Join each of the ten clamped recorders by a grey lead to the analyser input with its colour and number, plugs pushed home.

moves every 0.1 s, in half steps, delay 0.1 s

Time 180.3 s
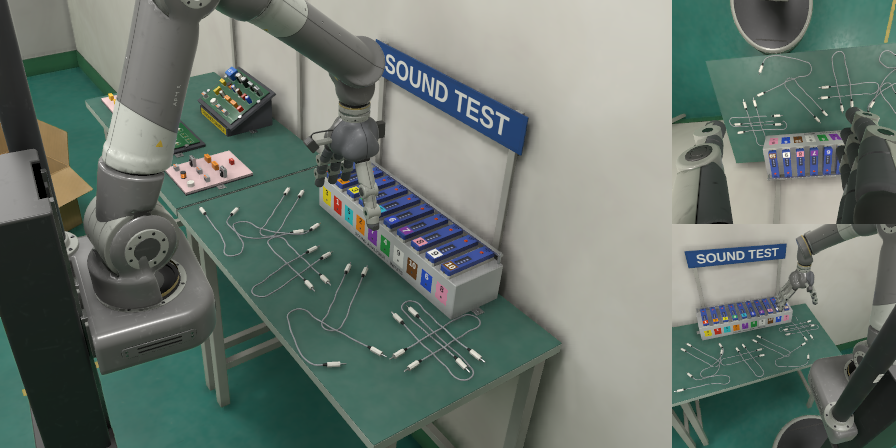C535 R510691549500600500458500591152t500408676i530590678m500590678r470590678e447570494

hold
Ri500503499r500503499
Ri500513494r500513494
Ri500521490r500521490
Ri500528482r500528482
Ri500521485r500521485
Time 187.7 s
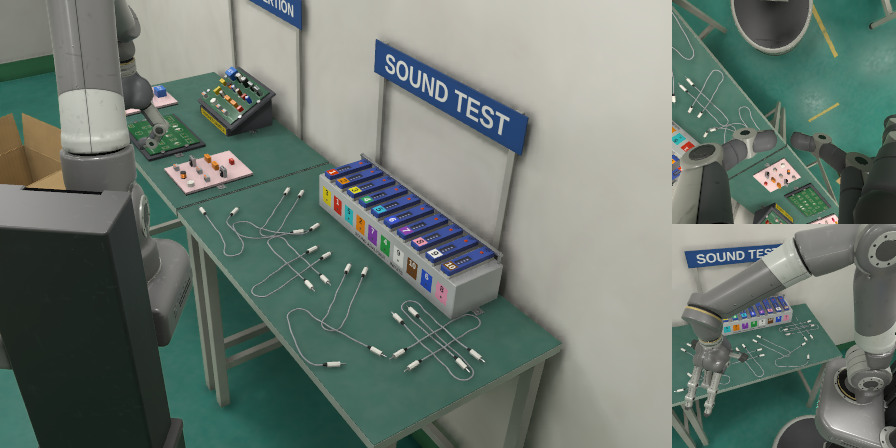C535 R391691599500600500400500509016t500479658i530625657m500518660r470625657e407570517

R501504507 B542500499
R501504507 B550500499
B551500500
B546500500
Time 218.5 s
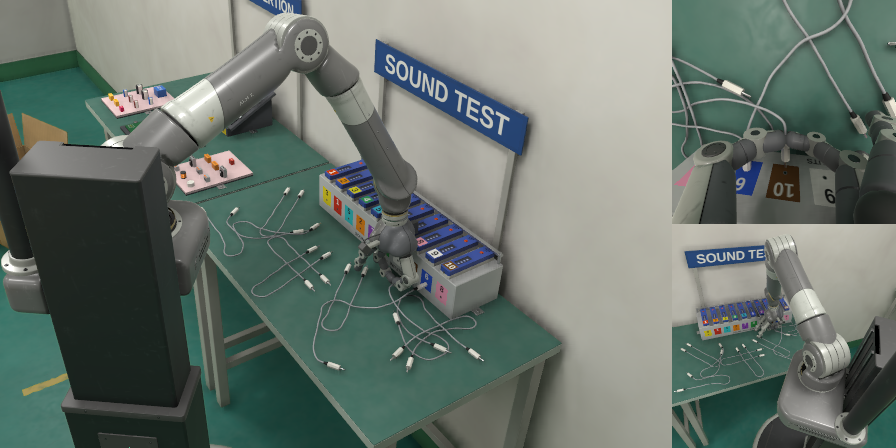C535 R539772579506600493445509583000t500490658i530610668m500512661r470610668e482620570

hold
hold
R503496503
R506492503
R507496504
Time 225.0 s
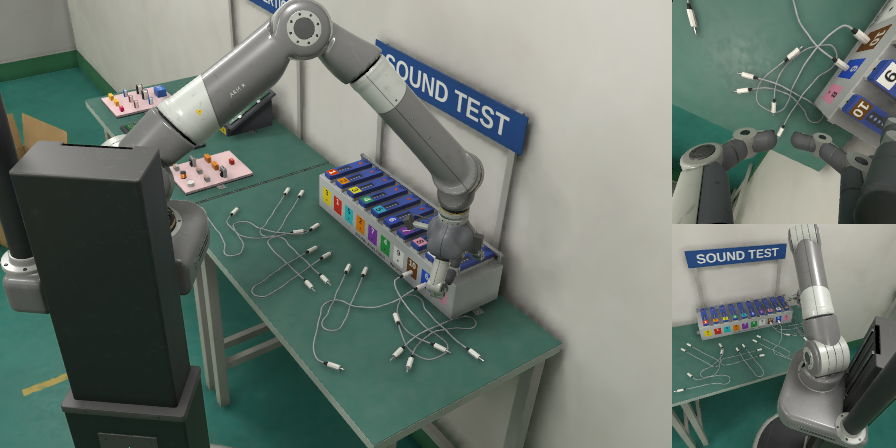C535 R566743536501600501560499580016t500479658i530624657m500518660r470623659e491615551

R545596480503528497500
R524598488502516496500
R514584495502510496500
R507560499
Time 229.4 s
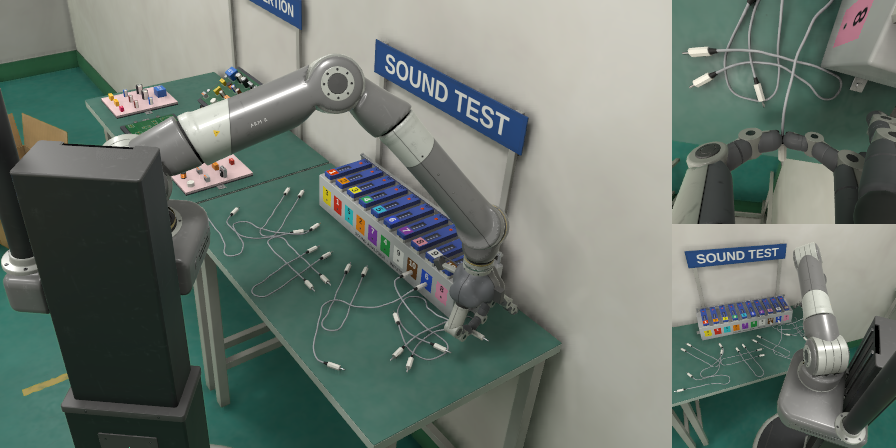C535 R575760530504600503568495573001t500485658i530611668m500509660r470615666e499627545

R484406480504456499500t500503499i500499501
R480424472506444497500i500497501m500497498r500501499e478432453
R479466465507434499500i500497502m500496498r500499500
R476512465506428500500t500503499i500496502r500499501
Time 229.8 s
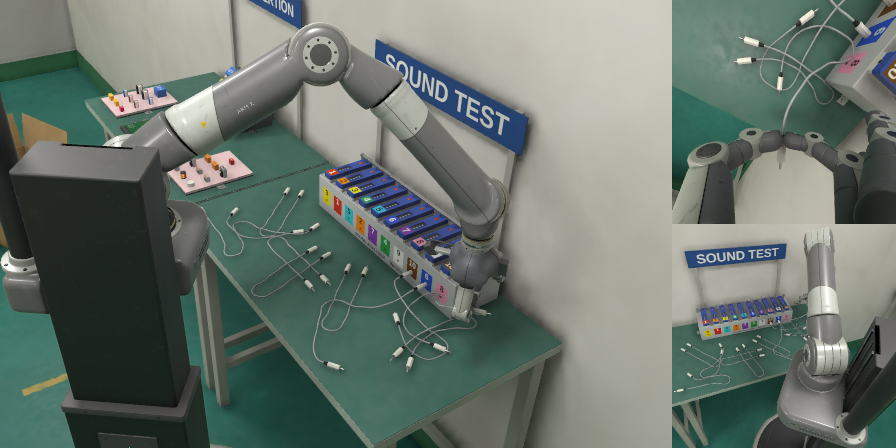C535 R570744525504600509533490594000t500486658i530608669m500509660r470613667e494612535

R473558468506430500500i500494503r500499500
R463584472508438500500i500494503m500496498r500501499
R435570484510452502500i500494503
R411542498508462500500
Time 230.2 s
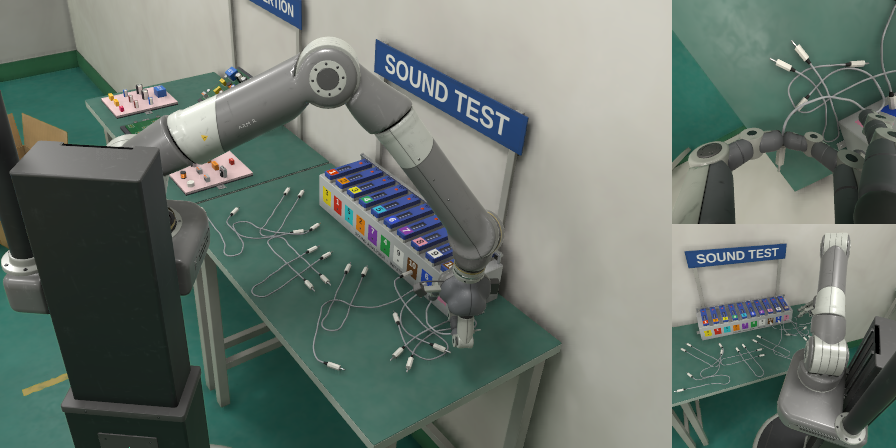C535 R561759519498599515487485598000t500487658i530603672m500508660r470607671e498616521

R406522528511468500500r500504497
R416518556513468502500
R439518578513468505500e500498503
R463518595514468506500e508514520
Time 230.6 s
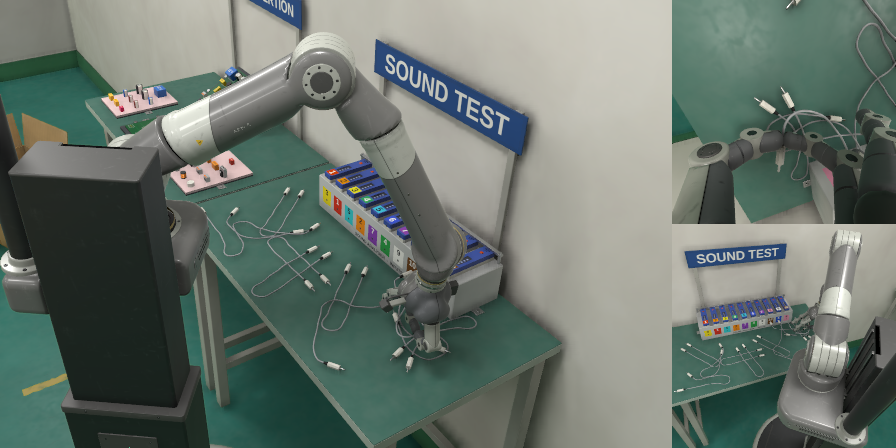C535 R543763530492597522463476590000t500487658i530601673m500508660r470607671e496612517

R495516603511472506500
R526516599510478505500
R539526583507486504500t500502499i500501500r500505496
R543532561503492503500i500505498m500497499r500507495
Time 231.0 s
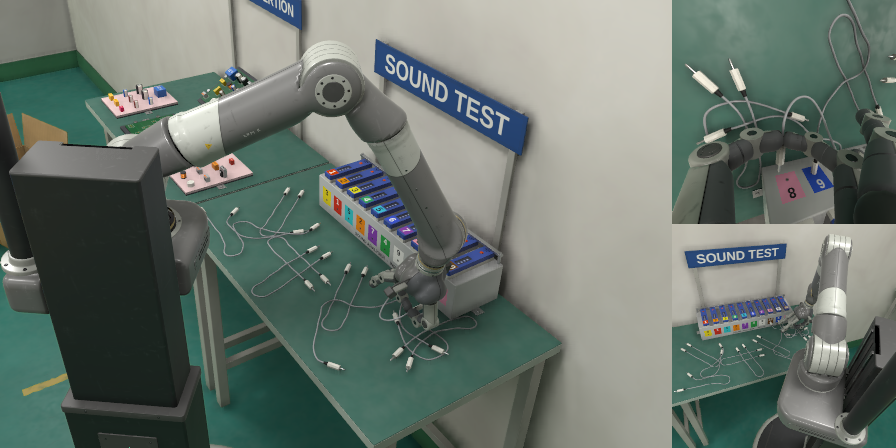C535 R546768551484595527449468580000t500487658i530601673m500508660r470607671e501621525

R538524538503496500500i500506497r500508494
R528512521i500506496r500509494
R515504508i500505497
hold
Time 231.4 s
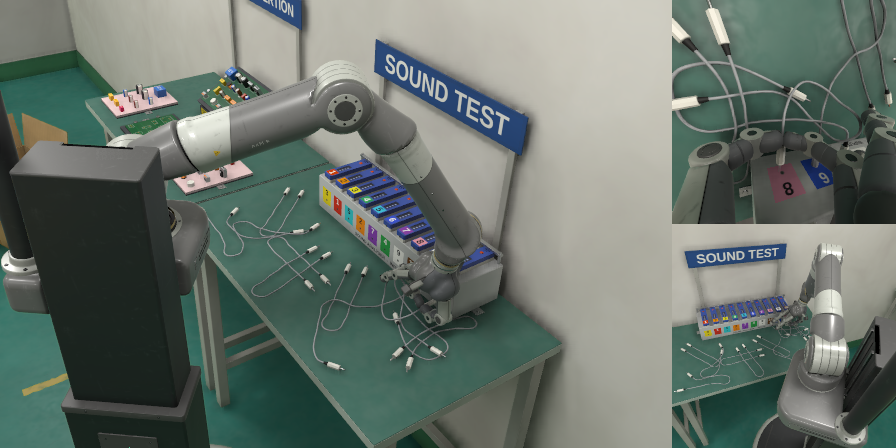C535 R553771557483595528447467578000t500487658i530607670m500508660r470612668e503629528

hold
hold
R498504507
R499508514
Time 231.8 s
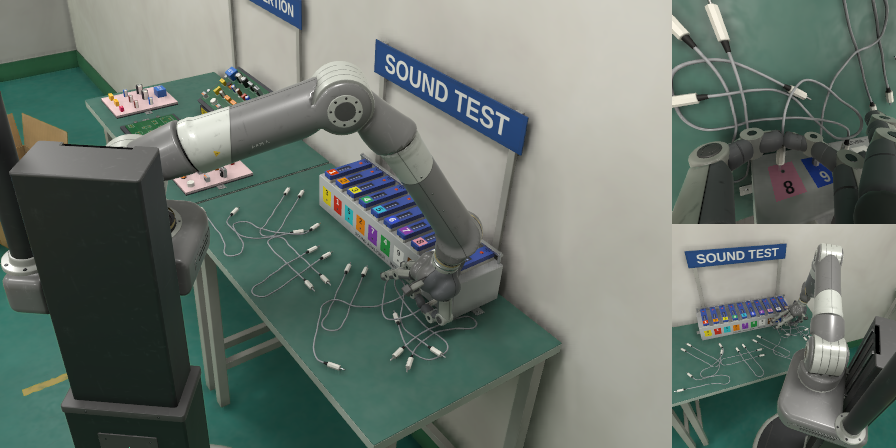C535 R553772558484595528447467578000t500487658i530610668m500508660r470614666e504629528

R501506513
R504504507
R506502503
R506502503
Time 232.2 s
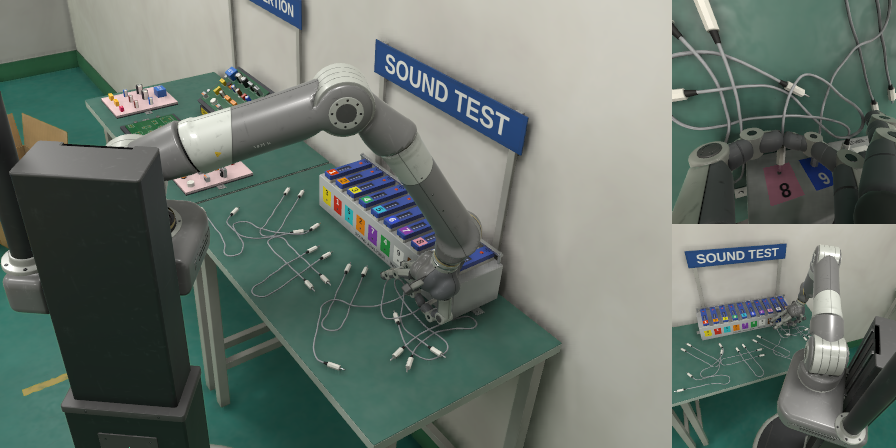C535 R553773560483595528447467578000t500487658i530610668m500508660r470614666e504631529

R507504504500498500500
R508504503
R507502502501498499500
hold
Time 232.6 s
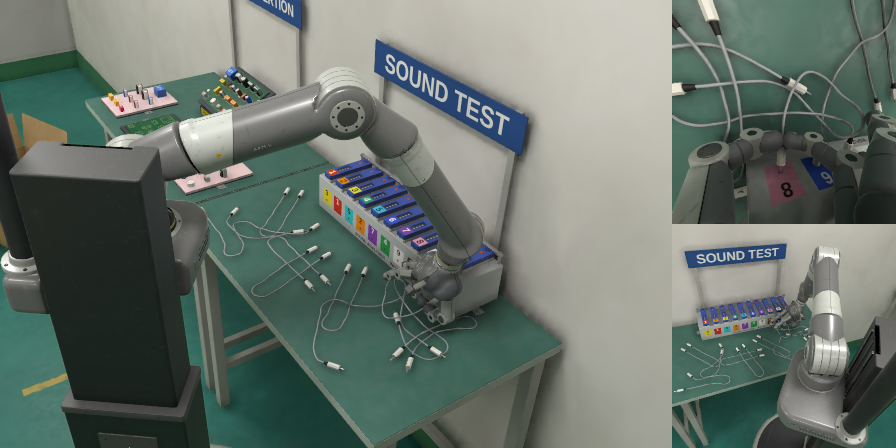C535 R555774560483594528446467578000t500487658i530610668m500508660r470614666e504632529

Rr500502498
R501498501499500499500t500503499i500498501m500496498r500501499
Ri500497502
Rt500503498i500496503m500495497r500501499
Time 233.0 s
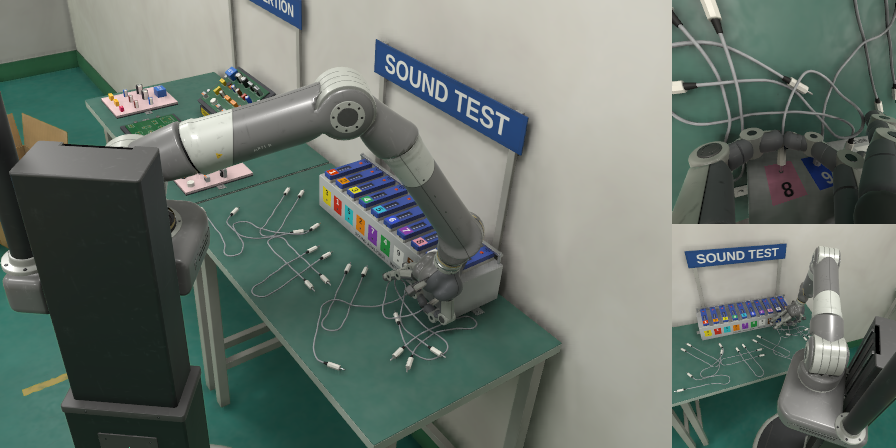C535 R555774560484595528446468578000t500487658i530608669m500508660r470612668e504632529

Ri500495503r500501499
Rr500501500
Ri500498501
Ri500497501
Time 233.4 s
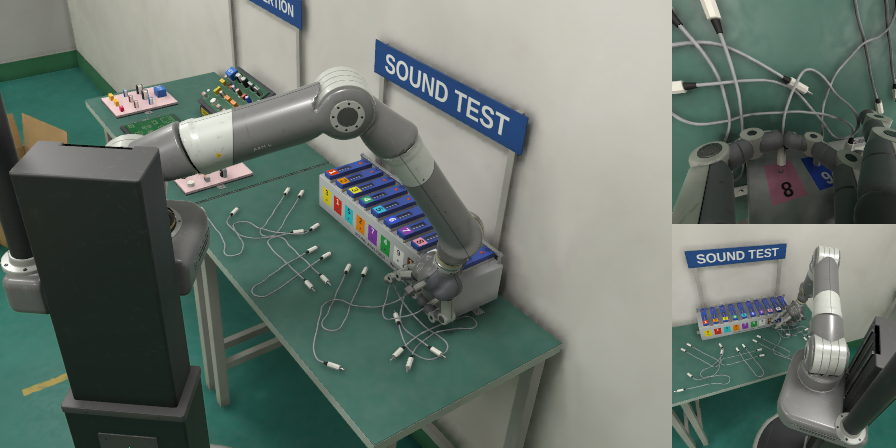C535 R555774560484595528446468578000t500487658i530604672m500508660r470610669e504632529

R501496501r500499500
R503490500501498499500i500497501r500496502
R504484499504496496500i500498501r500495503
R507482499504496493500r500494503
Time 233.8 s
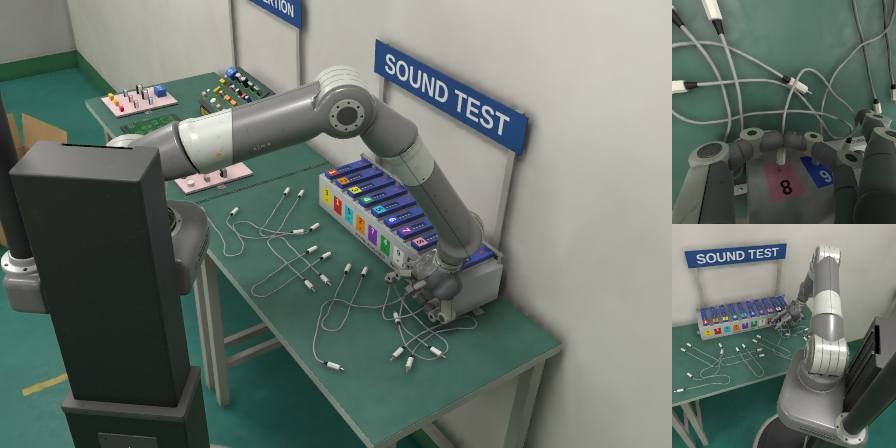C535 R555772560485594529444467577000t500487658i530601673m500508660r470607670e504630528

R507484499504496493500r500494503
R510488502504496493500
R513490505504496493500t500504498r500496502
R511494509503496497500
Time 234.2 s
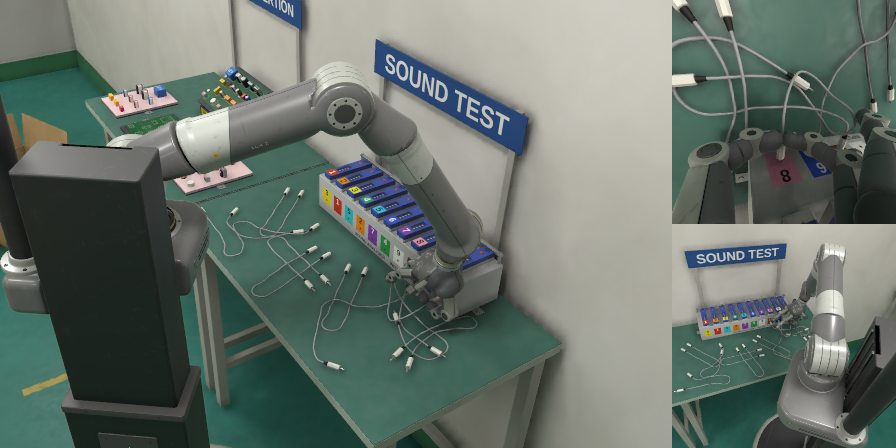C535 R556770559488594531441468574000t500486658i530601673m500508660r470602673e503628525

R512496513
R516496515501498499500
R518494516
hold
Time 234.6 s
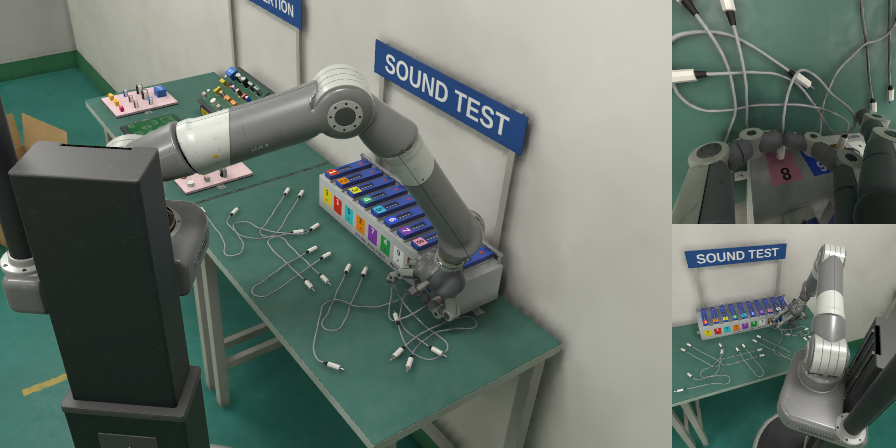C535 R557770560487594532440467573000t500486658i530601673m500508660r470600674e504629525

R515494513
hold
hold
R505496506
R497496500
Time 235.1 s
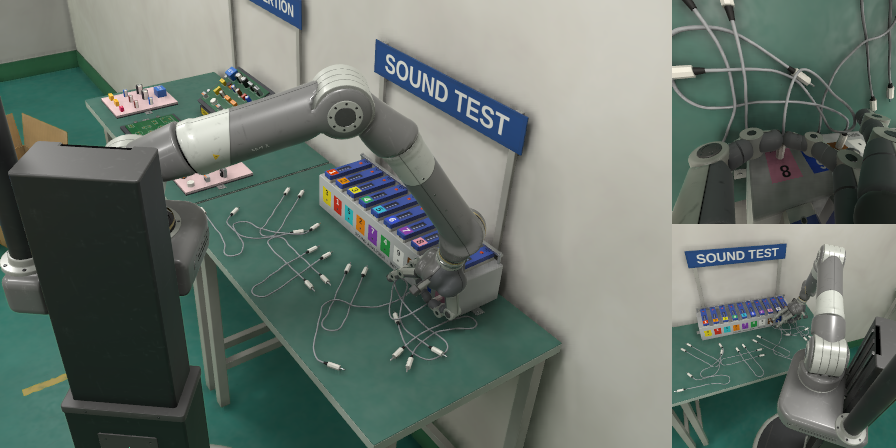C535 R557770560487594532440467573000t500486658i530601673m500509660r470600674e504629525

R496496498
hold
Rr500501500
hold
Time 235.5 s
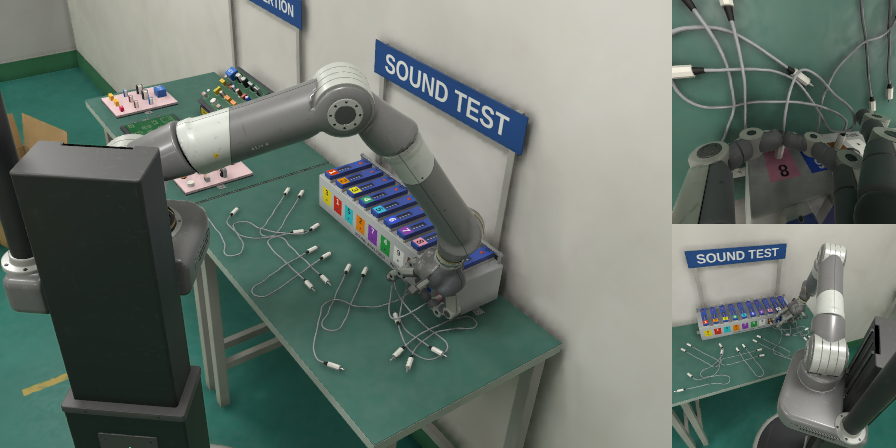C535 R557770560488594532440467573000t500486659i530601673m500508660r470601674e504628525

hold
Rt500503498i500502499m500496498r500502499
Rt500499498i500511493m500502499r500511493
Rt500495500i500519488m500508500r500516490
Rt500493500i500519487m500510500r500516489
Rt500494500i500515489m500509501r500515488
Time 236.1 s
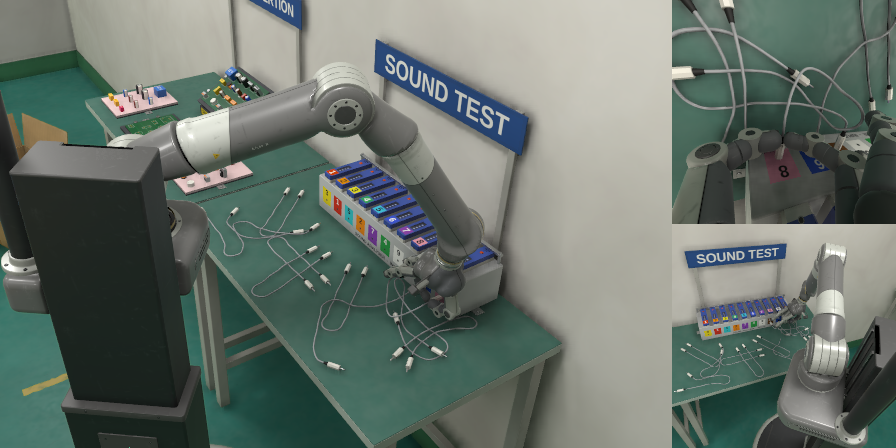C535 R556770560488594532440468573008t500483658i530617663m500514660r470615665e504628525

hold
hold
hold
hold
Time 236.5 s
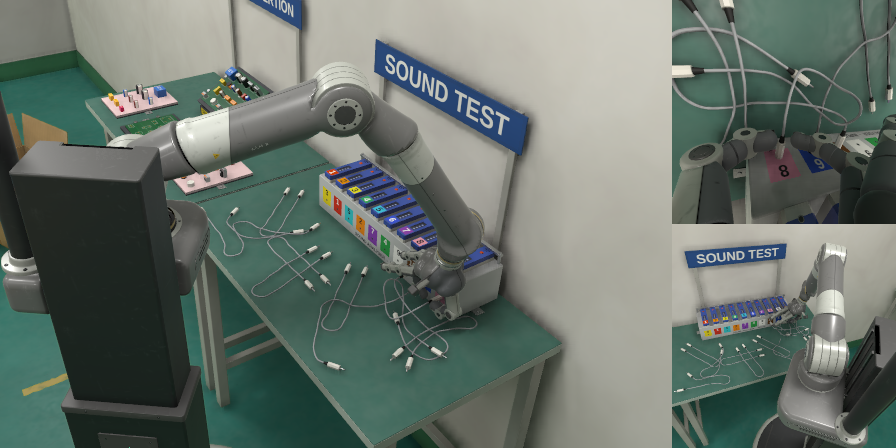C535 R557770560488594532440468573016t500479658i530625657m500518660r470624657e504628525

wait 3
R493488496
R483470491
R471458481496490498500
R457456469492472497500
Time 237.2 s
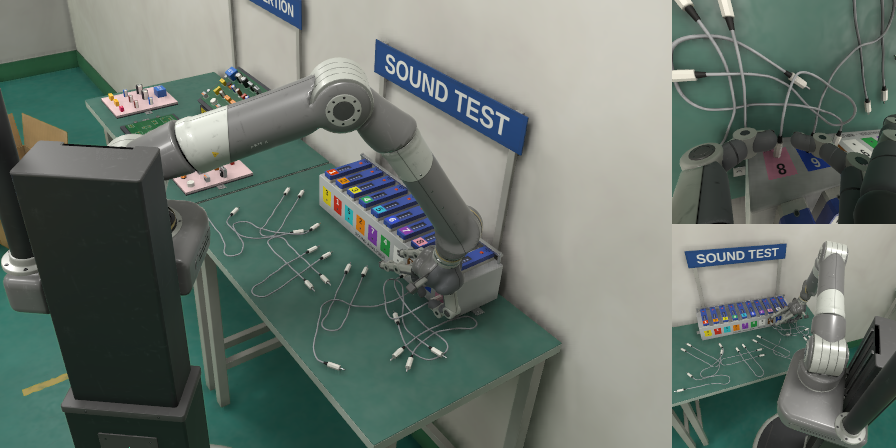C535 R554765559488594532439468572016t500479658i530625657m500518660r470624657e501622524

R457460466488452492500e476450492
R467466468482432489500e481462482
R474470472481420485500e484468477
R477472472482418484500e481468471
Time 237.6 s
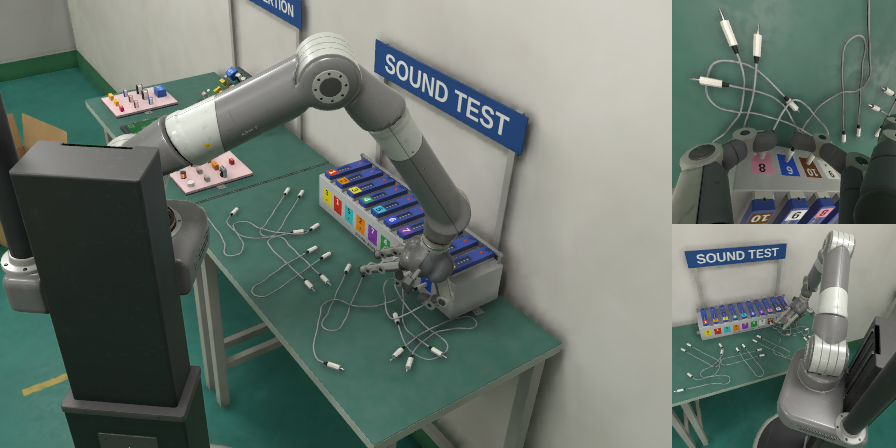C535 R546757551486598516412480544016t500479658i530625657m500518660r470624657e496612520

R478478477486424483500e481470468
R481488480489436483500e482474481
R486500485493452487500
R492512491496472493500
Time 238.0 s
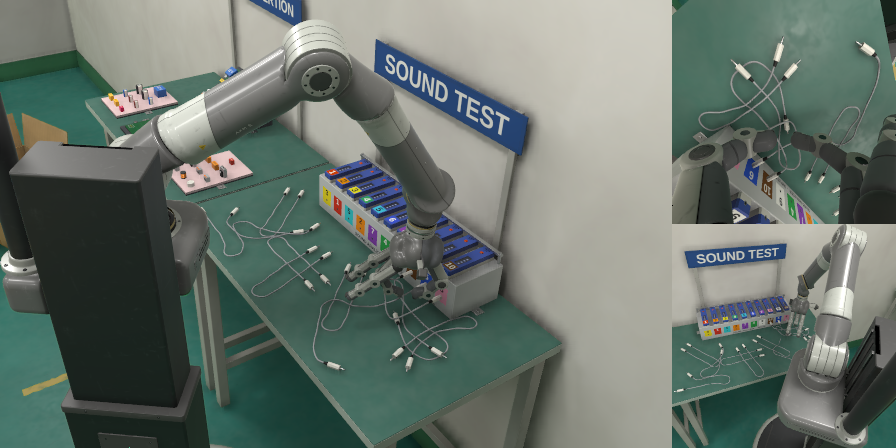C535 R541754546495600501400495493016t500479658i530625657m500518660r470624657e492606515

R496516496499488496500
hold
hold
hold
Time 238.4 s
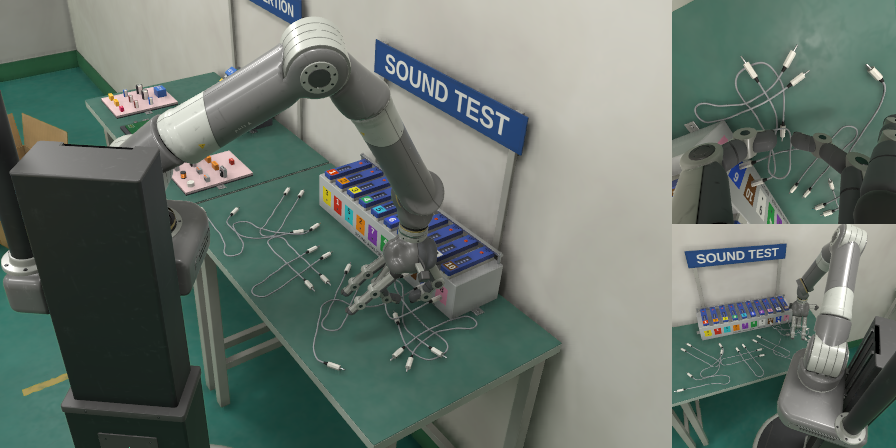C535 R541756545498600500401498484016t500479658i530625657m500518660r470624657e492606516

R499522499
R496548498
R496564498
R496564498
